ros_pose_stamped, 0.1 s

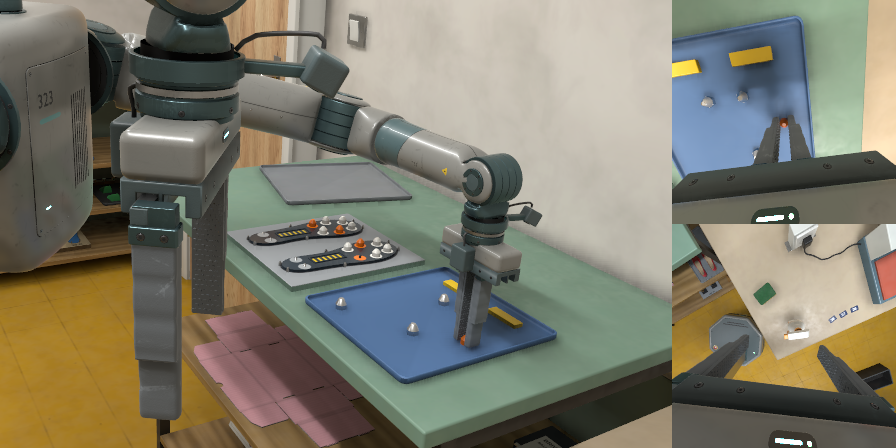R 394 -456 321, 0 0 -100, 0 -100 0, 128. L 696 150 20, 0 1 -100, 57 -82 -1, 15. Base. Camera 503 -921 595, -2 93 -36, 100 5 7
right_pose: {position: {x: 0.3936, y: -0.4564, z: 0.3205}, orientation: {x: -1.000, y: 0.000, z: 0.001, w: 0.001}}
right_gripper: {position: 0.1280}
left_pose: {position: {x: 0.6957, y: 0.1496, z: 0.0197}, orientation: {x: -0.955, y: -0.298, z: 0.000, w: 0.003}}
left_gripper: {position: 0.0152}
base: {forward: 0.0000, left: 0.0000, turn_left: 0.000}

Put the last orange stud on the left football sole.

right_pose: {position: {x: 0.3937, y: -0.4565, z: 0.3204}, orientation: {x: -1.000, y: 0.000, z: 0.001, w: 0.001}}
left_pose: {position: {x: 0.6955, y: 0.1503, z: 0.0217}, orientation: {x: -0.955, y: -0.298, z: 0.000, w: 0.003}}
left_gripper: {position: 0.0000}
base: {forward: -0.0001, left: 0.0001, turn_left: 0.000}
